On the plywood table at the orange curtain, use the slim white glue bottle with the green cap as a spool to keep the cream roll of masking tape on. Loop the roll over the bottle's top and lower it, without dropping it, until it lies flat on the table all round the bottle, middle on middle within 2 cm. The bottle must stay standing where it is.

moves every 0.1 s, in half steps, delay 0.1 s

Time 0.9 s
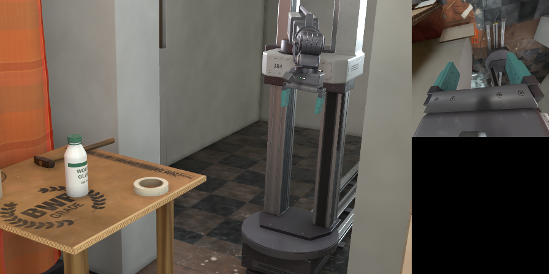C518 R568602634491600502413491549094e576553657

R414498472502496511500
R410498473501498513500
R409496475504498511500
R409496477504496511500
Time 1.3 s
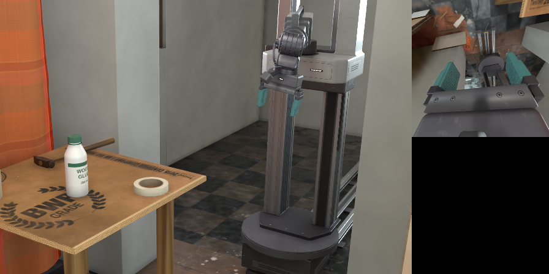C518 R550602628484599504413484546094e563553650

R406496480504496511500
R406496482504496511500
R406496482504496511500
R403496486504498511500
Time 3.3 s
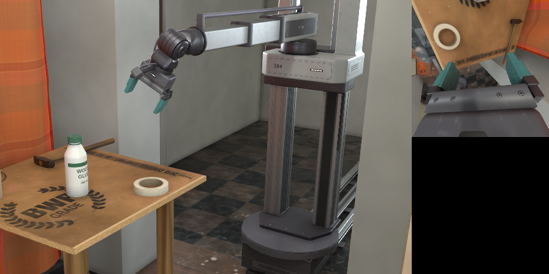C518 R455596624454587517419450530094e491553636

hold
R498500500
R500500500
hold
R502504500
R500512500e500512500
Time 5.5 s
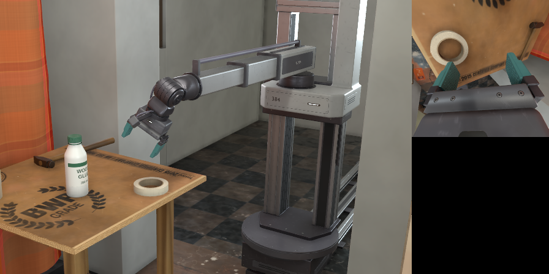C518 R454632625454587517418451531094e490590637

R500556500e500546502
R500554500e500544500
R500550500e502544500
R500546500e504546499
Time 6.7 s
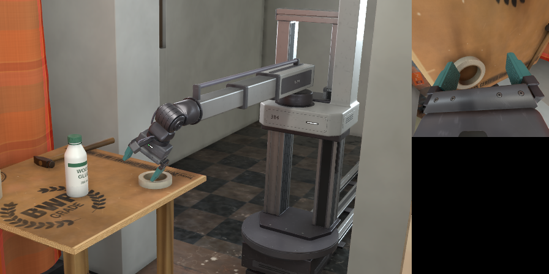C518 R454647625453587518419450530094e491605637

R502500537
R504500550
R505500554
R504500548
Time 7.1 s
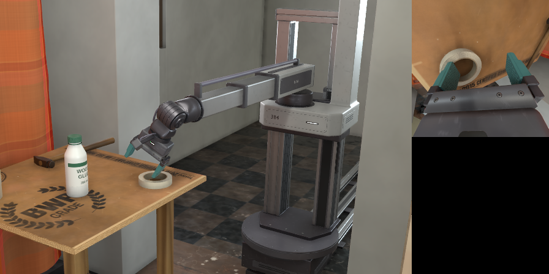C518 R455647634453586517419450530094e492605646

R503500535
R502500521
R502500509
hold
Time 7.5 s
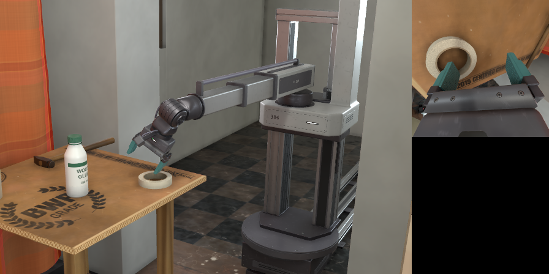C518 R455647640453586517419450530094e493605651

R500500500
hold
R500502500
R500510500e500510500
R500522500e500522500
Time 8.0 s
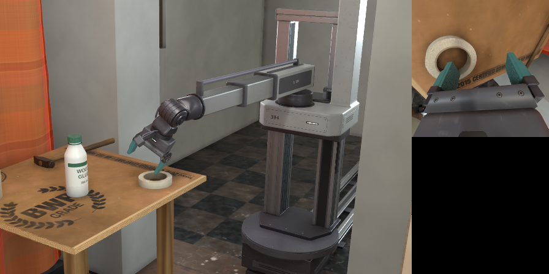C518 R455648640453586518419450530094e493606651

R500530500e500530500
R500526500e500526500
hold
R500502500
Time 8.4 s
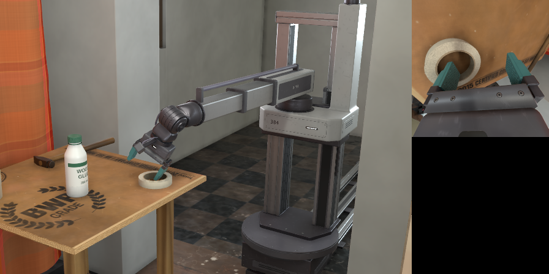C518 R455653640453586518419450530094e493611651

hold
hold
R505500497
R513500495
R524500491
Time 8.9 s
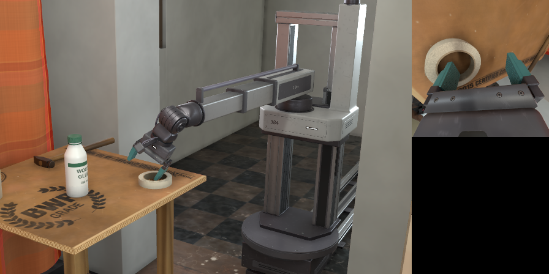C518 R456653639453586518419450530094e494611651

R535500487
R545502483
R551502480500498500500
R556502479
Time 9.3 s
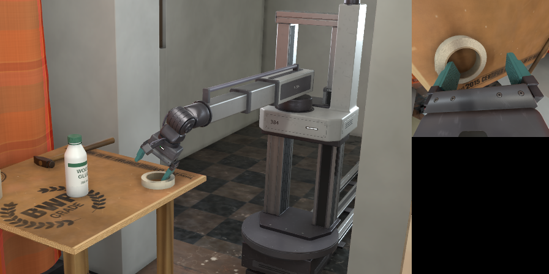C518 R464653637453586518419450530092e502611648

R553500481
R546500483
R535500487
R525500489
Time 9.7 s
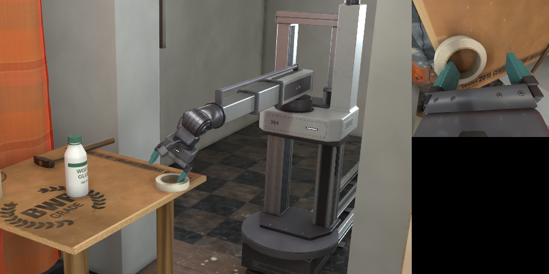C518 R474653633453586517419450530093e511611646

R514498493
R502496498501500504500
R498490502504500509500
R496480501508500520500
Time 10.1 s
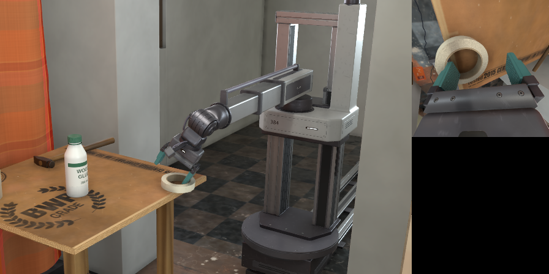C518 R477652632451585518420448529094e513611644

R496468501510500531500
R500460500511500535500
R504456499513500535500
R511452496513500535500
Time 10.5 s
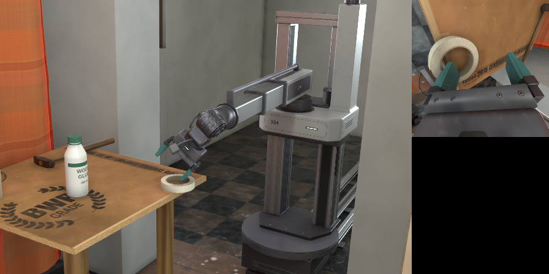C518 R476646632434572524433430525094e521611642

R516450493513500535460
R522448492513500535460
R529446490513500535460
R535442487513500535500
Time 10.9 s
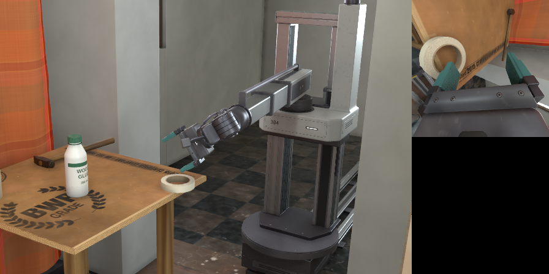C518 R480635631419550529453414517094e531611639

R538440486515502536500
R542438486513502535460
R544438485513500535467
R551436482513500535500
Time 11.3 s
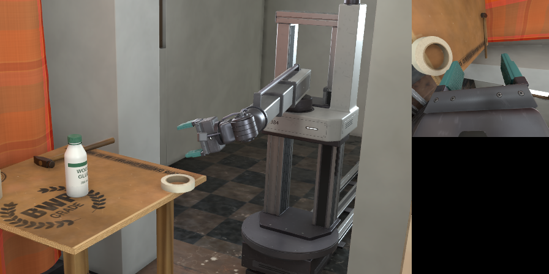C518 R489623627409525533476403509066e543611634

R551438480513500535500
R540452484511500527500
R526470491506500518500
R513484497
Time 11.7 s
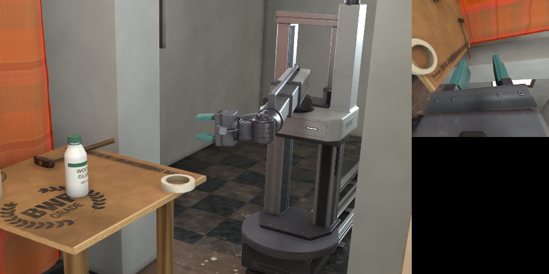C518 R498612624406503534497400501047e551611631

hold
hold
hold
R500502500
R500510500e498510498
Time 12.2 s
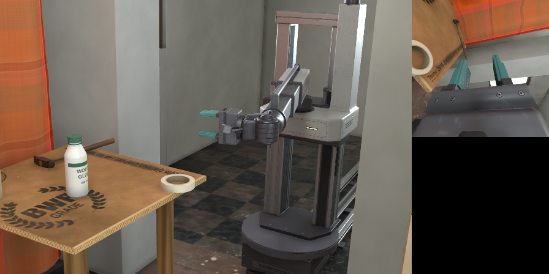C518 R499611624406501534500400500047e551611631

R500522500e498524498
R500534498e498536498
R500544500e498540498
R500554500e498544498
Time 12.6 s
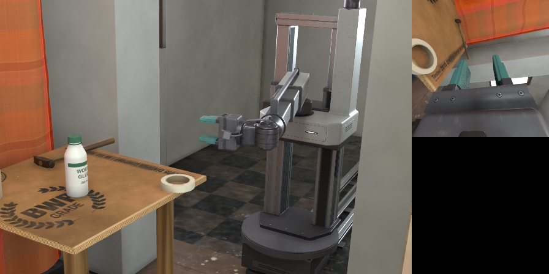C518 R499618624406501534500400500047e551617631

R500558500e498546498
R500556500e498546498
R500550500e498544498
R500552500e498544498
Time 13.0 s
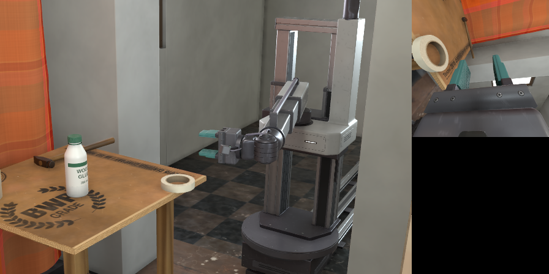C518 R499628624406502534498400501047e551627631

R500552500e498544498
R500550500e498546498
R500548500e498544498
R500552500e498546498
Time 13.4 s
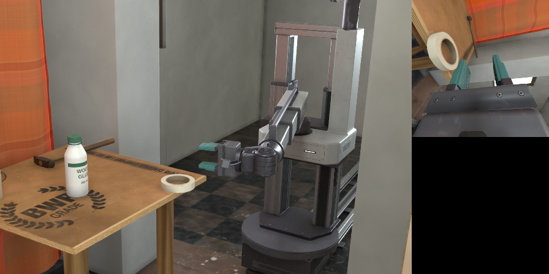C518 R499638624406502534498400501047e551637631

R500550500e498544498
R500550500e498544498
R500552500e498544498
R500552500e498544498
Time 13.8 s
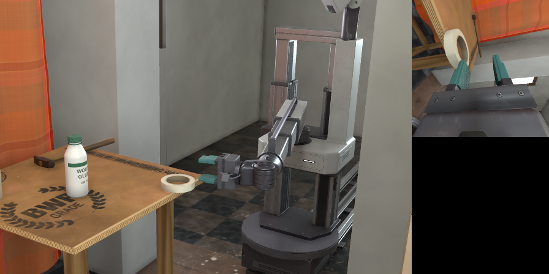C518 R499648624406502534498400501047e551647631

R500550500e498544498
R500548500e498544498
R500542500e500544498
R500532500e500540498
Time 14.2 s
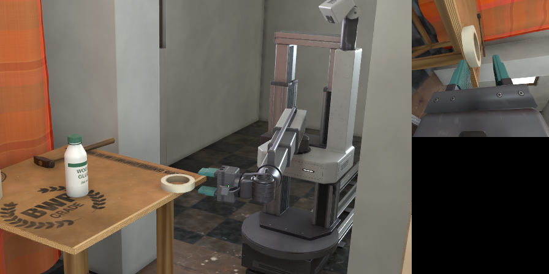C518 R499658624406501534499400501047e551657631

R500518500e500522498
hold
hold
R489500504
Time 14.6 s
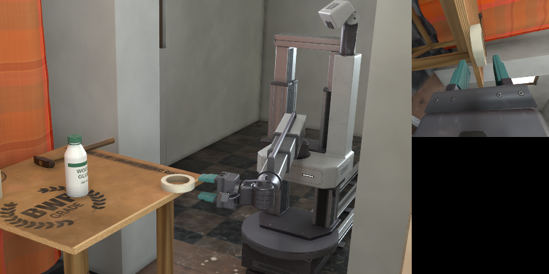C518 R499660624406500534500400500047e551660631

R478500508502502500500
R469500510
R467500511500500500460
R475500511500500500460
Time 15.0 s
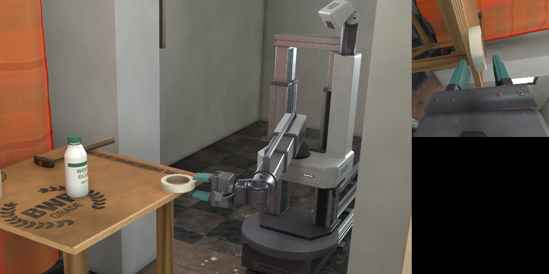C518 R493660626406500535500400500047e546660632

R484500507500502500460
R493500503500500500460
R498500500500500500465
R500500500
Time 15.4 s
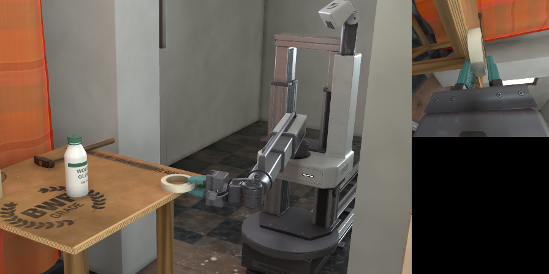C518 R491660627406500535500400500021e544660633

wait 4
R500498500
R500490500e500490500
R500478500e500478500
R500464500e500466500
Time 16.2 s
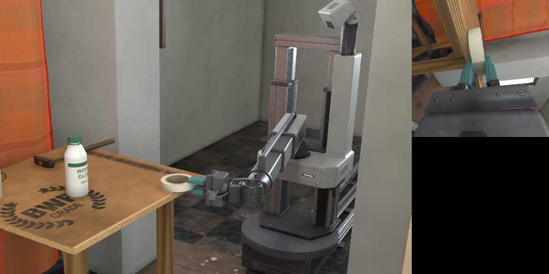C518 R491659627406500535500400500020e544658633

R500456500e500458500
R500446500e500454500
R500442500e500454500
R500444500e500456500
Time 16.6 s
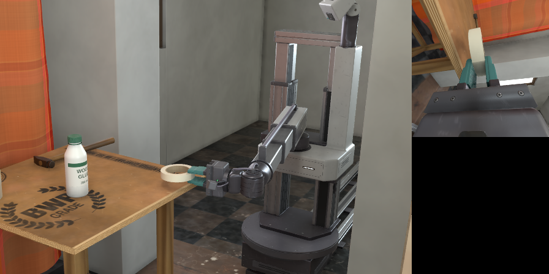C518 R491649627406499535500400499020e544648633

R500444500e500456500
R500448500498500498500e500456500
R500446500e500454500
R500448500e500456500
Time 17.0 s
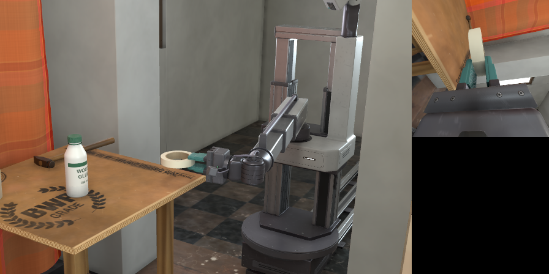C518 R491639627406498535502400499020e544638633

R500450500e500456500
R500448500e500454500
R500448500e500454500
R500448500e500456500
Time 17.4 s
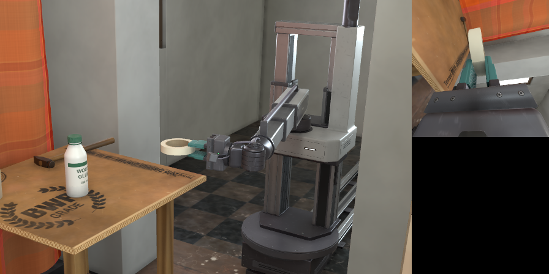C518 R491629627406498535502400499020e544628633

R500448500e500456500
R500450500e500456500
R500450500e500456500
R500456500e500456500
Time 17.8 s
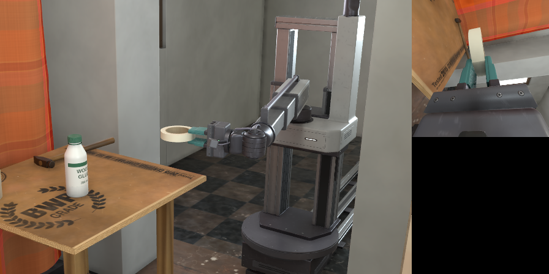C518 R491619627406498535502400499020e544618633

R500464500e500458500
R500476500e500472500
hold
hold
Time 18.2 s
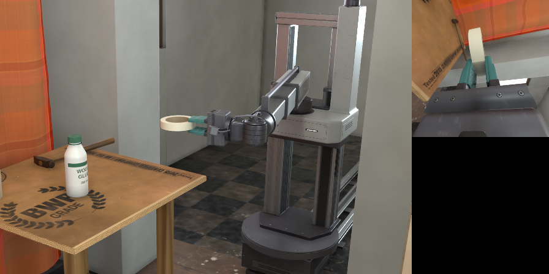C518 R491612627406500535500400500020e544612633

hold
hold
R490500498500498500500
R477500495500496500500
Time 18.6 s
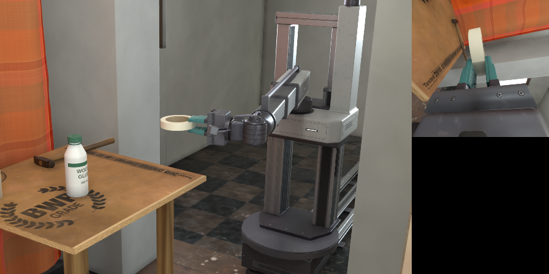C518 R490612626406500535500400500020e544612633

R453500490500494500500
R432498486500492500500
R410500481500488500500
R401500477500486500500
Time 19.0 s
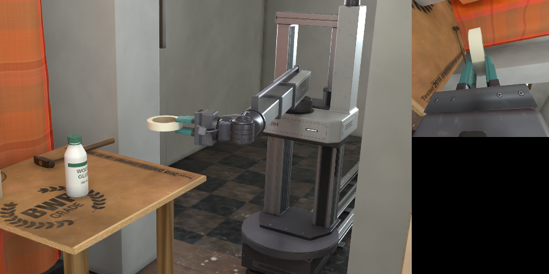C518 R477612623404500529500400500020e532612632

R396498478500486500500
R394498478500484500500
R396500478500484500500
R396500478500484500500
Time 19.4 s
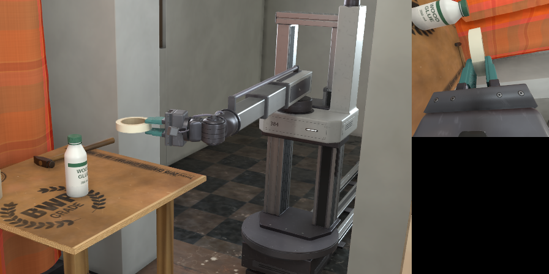C518 R455612619402500519500400500020e514612631

R396500478500484500500
R396498478500484500500
R402498479500486500500
R412500481500486500500
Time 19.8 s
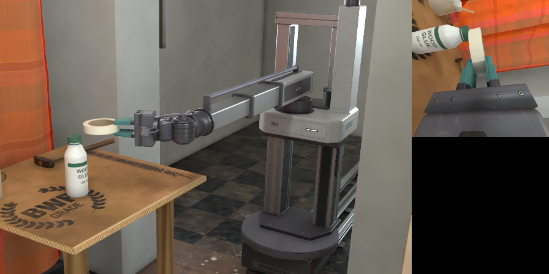C518 R433612614400500509500400500020e495612631

R426500484500488500500
R443500488500490500500
R462498494
R480498498500496500500
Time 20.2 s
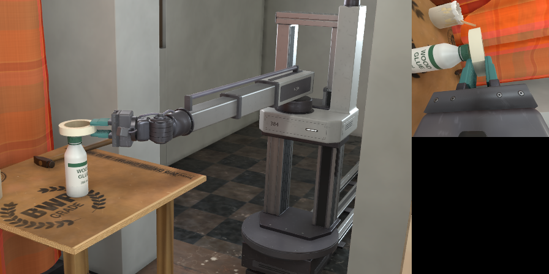C518 R420612611400500502500400500020e483612631

R492498500
hold
R500500500
hold
hold
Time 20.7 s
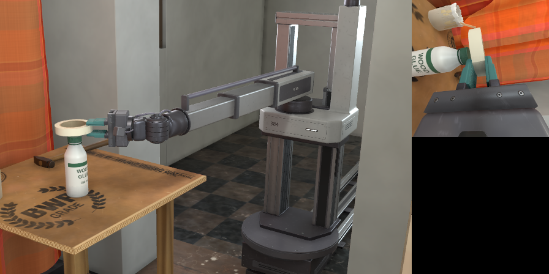C518 R419612611400500501500400500020e482612631

hold
R500502500
R500512500e500514500
R500528500e500530502
R500544500e500540502
R500554500e500544502
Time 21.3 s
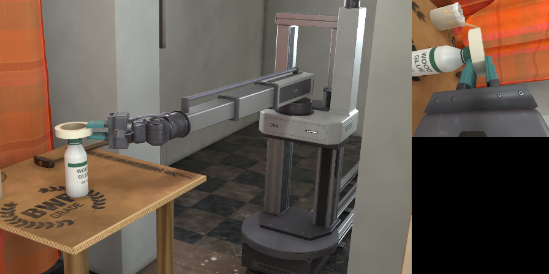C518 R419616611400500501500400500020e482618631

R500556500e500546500
R500554500e500544500
R500552500e500546502
R500550500e500544502
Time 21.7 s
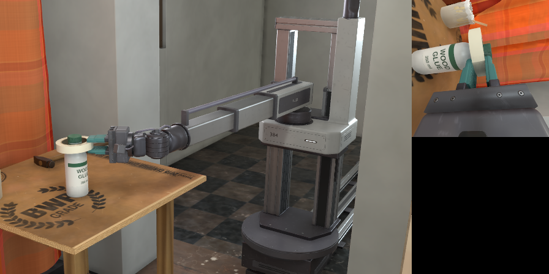C518 R419627611400502501498400500020e482628631

R500550500e500544502
R500552500e500544502
R500550500e500544500
R500542500e500544502
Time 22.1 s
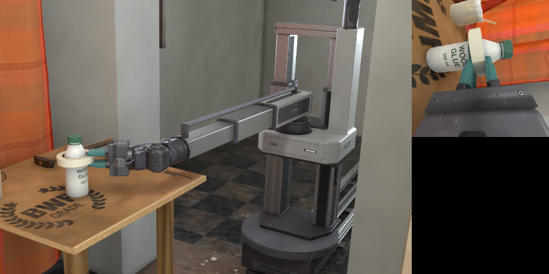C518 R419637611400502501498400500020e482638631

R500528500e500536502
hold
hold
hold
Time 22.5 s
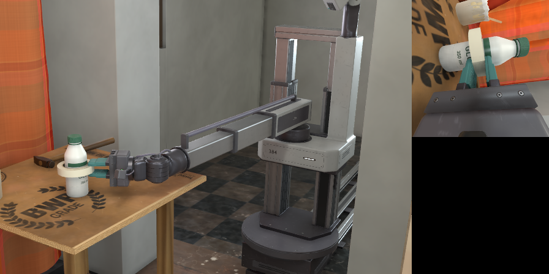C518 R419642611400500501500400500020e482642631

hold
R500510500499498494500
R500522500499496487500
R500534500500496480500
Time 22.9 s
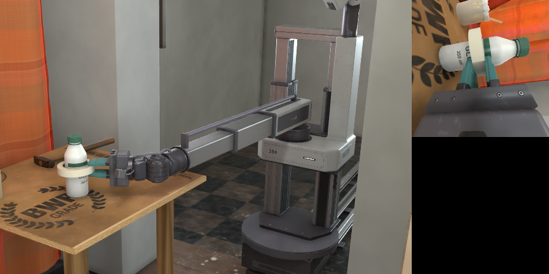C518 R419644611400503500497400500020e482642632

R500544500501496474500
R498542502501496476500
R498534502500496480500
R500524502499498485500
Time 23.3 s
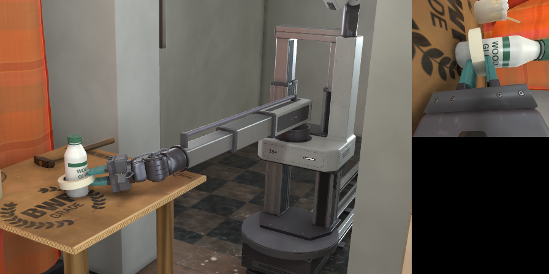C518 R419652612402519497481402499020e481642633

R500516500500498492500
hold
R500504500500500498500
hold
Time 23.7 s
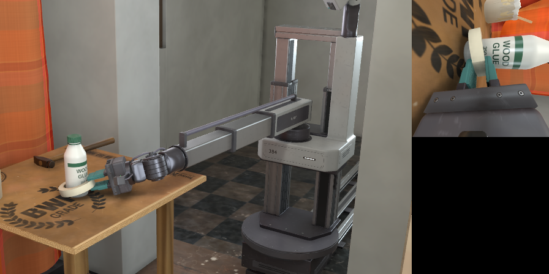C518 R419654612403525496475403499020e481642634

R500502500
R500502500500500498510
R500502500500500498508
hold
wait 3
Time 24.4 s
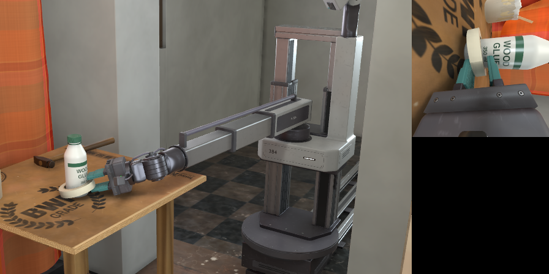C518 R419654612403525496475403499028e481642634

R500500500500500500520
R504502499
R508502500500500498500
R506502499
hold
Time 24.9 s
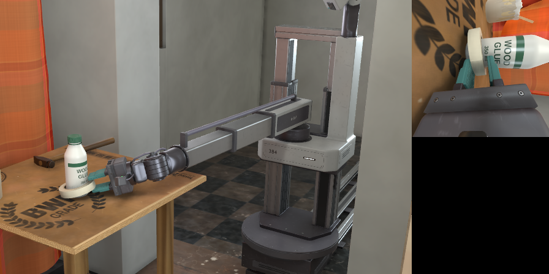C518 R420655612403526496474403499034e482642633

R504500499
R512500501
R518500502
R522500503
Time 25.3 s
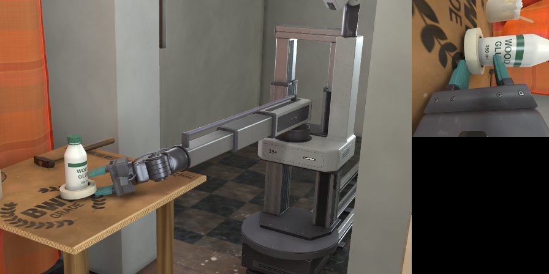C518 R422655612403526496474403499048e484642634

R526500501
R533498501500500502500
R535486499500500508500
R539472500501500516540
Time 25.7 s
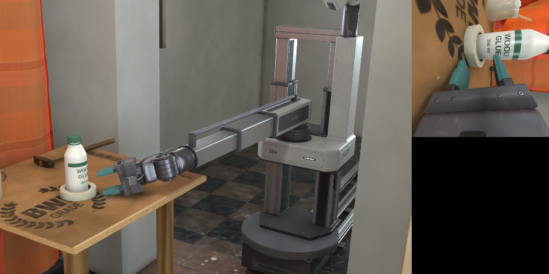C518 R429654612403523496477403499048e490642634

R540460502499500524540
R538456502499500526540
R535458501499500524540
R529462500499500522540
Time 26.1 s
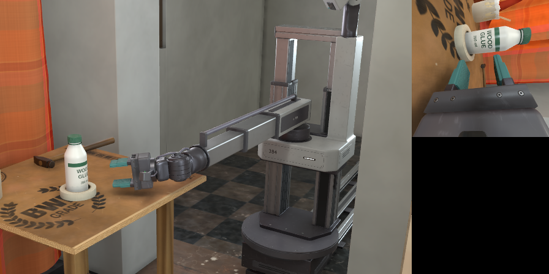C518 R437645612400506496494400500059e499642635

R518470500498500518535
R512478501499500512500
R506488501501500506500
hold
